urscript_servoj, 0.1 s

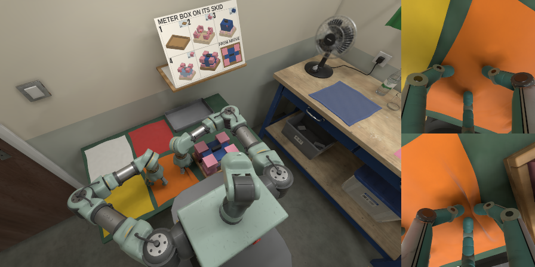R joints 83 14 -100 108 109 -97 -86, 410 -4 14, 0 0 -100, -86 -50 0, 17, tips 0 -16 144, 16 10 144, -13 7 144. L joints 75 38 -90 119 -139 107 18, 409 148 15, 0 1 -100, 87 -50 0, 52, tips 0 34 146, 29 -17 147, -30 -17 146. Torso joints 324. Base. Camera -52 143 993, 51 -29 -81, -49 -87 0
servoj([1.4517, 0.2526, -1.7441, 1.8824, 1.9051, -1.6978, -1.4991]) # right
rq_move(225) # right
set_thumb([0.000, -0.016, 0.144]) # right
set_index([0.016, 0.010, 0.144]) # right
set_middle([-0.013, 0.007, 0.144]) # right
servoj([1.3157, 0.6585, -1.5704, 2.0852, -2.4231, 1.8694, 0.3156]) # left
rq_move(161) # left
set_thumb([0.000, 0.034, 0.146]) # left
set_index([0.029, -0.017, 0.147]) # left
set_middle([-0.030, -0.017, 0.146]) # left
set_torso([0.324])
set_base([0.000, 0.000, 0.0000])

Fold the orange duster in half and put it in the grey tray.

servoj([1.4477, 0.2537, -1.7426, 1.8824, 1.9002, -1.6952, -1.5009]) # right
rq_move(249) # right
set_thumb([0.000, 0.005, 0.132]) # right
set_index([-0.010, -0.006, 0.126]) # right
set_middle([0.013, -0.007, 0.125]) # right
servoj([1.3089, 0.6611, -1.5717, 2.0843, -2.4263, 1.8617, 0.3134]) # left
rq_move(163) # left
set_thumb([0.000, 0.034, 0.147]) # left
set_index([0.030, -0.016, 0.147]) # left
set_middle([-0.030, -0.019, 0.147]) # left
set_base([0.000, 0.000, 0.0001])
